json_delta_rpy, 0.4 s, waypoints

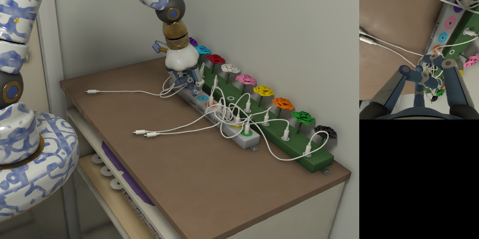R 553 -7 958, 26 -2 -97, 94 -22 26, 27, tips 0 29 102, 15 9 146, -15 9 147. Base. Camera -67 -922 1585, 45 70 -55, 85 -52 4

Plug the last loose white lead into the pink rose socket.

{"arm": {"position": {"x": -43.7, "y": -17.3, "z": -9.5}, "rotation": {"roll": 8.3, "pitch": 33.6, "yaw": 0.7}, "thumb": {"thumb_x": 0.0, "thumb_y": -0.1, "thumb_z": 0.1}, "index": {"index_x": -0.1, "index_y": 0.0, "index_z": 0.0}}}
